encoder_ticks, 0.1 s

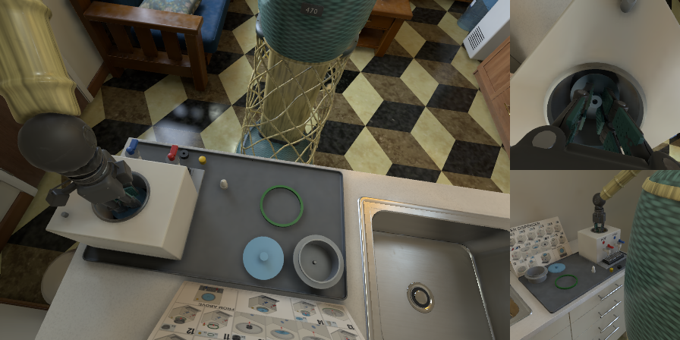R joints 128 30 22 95 129 48 84, 792 -304 170, 0 0 -100, -81 -59 0, 17. Torso joints 811. Base. Camera 919 -3 708, -46 -6 -88, -24 97 6
3502,2385,2300,3133,3521,2597,2999,17,811,0,0,2048

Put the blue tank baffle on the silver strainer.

3494,2384,2300,3130,3519,2592,2999,0,811,0,0,2048
